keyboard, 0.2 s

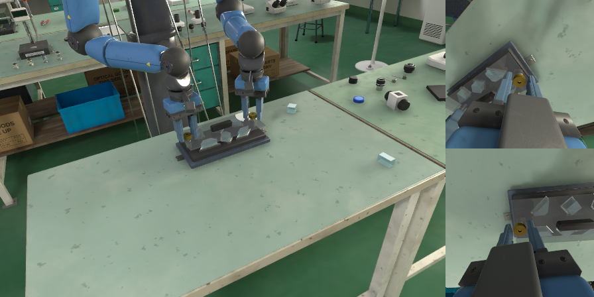R -144 520 831, 0 100 0, 85 0 53, 33. L 57 520 928, 0 100 0, 94 0 -33, 33. Base. Camera 596, -4 57 82, 100 7 0

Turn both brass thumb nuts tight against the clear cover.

R> q8 x19 L> r1 q8 x19
